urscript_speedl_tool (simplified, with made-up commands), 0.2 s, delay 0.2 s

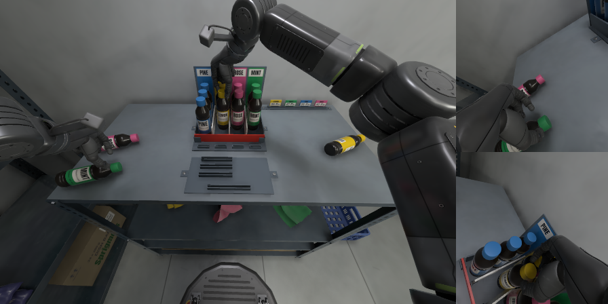R -19 236 486, 0 100 0, -57 0 82, 22, tips 15 21 124, 15 73 125, 6 44 74, -10 40 66, -21 39 60. L -337 323 273, -1 100 3, 31 3 -95, 21, tips 15 -21 124, 16 -72 125, 6 -43 74, -10 -40 66, -21 -39 59. Base. Head 2 40. Camera 1290, 0 74 67, 100 0 0

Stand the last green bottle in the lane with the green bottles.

right: speedl(in_tool([0.000, 0.000, 0.000, 0.00, 0.00, 0.00]), a=5)
right: rq_move(213)
right: set_thumb([0.000, 0.006, 0.000])
right: set_index([0.000, -0.008, 0.000])
right: set_middle([0.000, 0.000, 0.000])
right: set_ring([0.000, 0.000, 0.000])
right: set_little([0.000, 0.000, 0.000])
left: speedl(in_tool([0.000, 0.002, 0.078, 0.00, 0.00, 0.00]), a=5)
left: rq_move(195)
left: set_thumb([0.000, 0.000, 0.000])
left: set_index([0.000, 0.000, 0.000])
left: set_middle([0.000, 0.000, 0.000])
left: set_ring([0.000, 0.000, 0.000])
left: set_little([0.000, 0.000, 0.000])
set_base([0.000, 0.000, 0.00])
set_head([0.00, 0.00])
